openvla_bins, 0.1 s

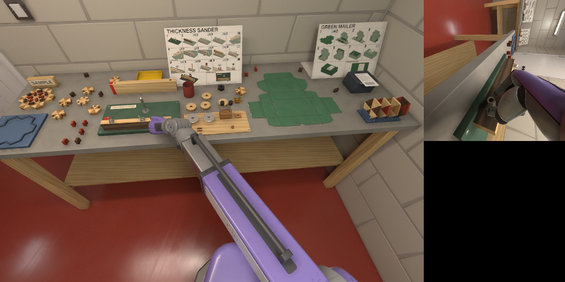R -234 -66 907, -5 -21 98, -100 9 -3, 0, tips 14 32 122, 16 61 122, 7 34 81, -8 30 74, -18 31 65. Base. Camera 729, 0 -60 -80

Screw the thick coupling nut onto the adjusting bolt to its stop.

129 128 128 126 107 144 0 128 128 128 128 128 128 128 128 127 128 128 127 128 128 128 128 128 128
